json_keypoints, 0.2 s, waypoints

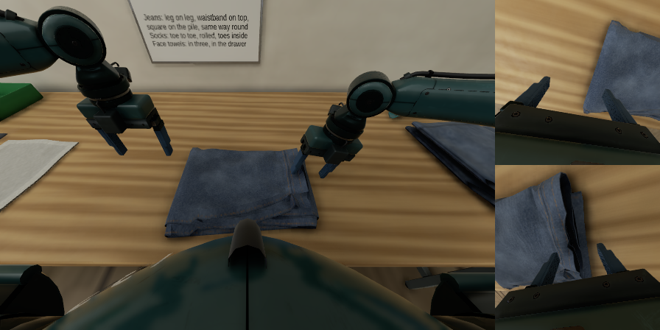R 387 -162 880, 1 21 -98, 0 -98 -21, 72. L 393 239 952, 0 0 -100, -2 -100 0, 100. Base. Head 0 48. Camera 108 0 1212, 67 0 -74, 0 -100 0
{"right": {"points": [385.9, -187.1, 997.6, 387.0, -117.1, 889.8, 386.7, -206.9, 870.7]}, "left": {"points": [393.1, 238.7, 1071.8, 391.6, 179.3, 951.7, 393.6, 298.8, 952.0]}, "base": [0.0, 0.0, 0.000], "head": [-0.001, 0.837]}

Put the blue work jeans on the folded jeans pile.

{"right": {"points": [387.9, -176.8, 976.6, 389.0, -103.0, 869.7, 388.7, -200.6, 848.9]}, "left": {"points": [393.2, 238.2, 1071.7, 391.7, 178.9, 951.5, 393.7, 298.4, 951.9]}, "base": [0.2, 0.1, 0.000], "head": [-0.002, 0.837]}
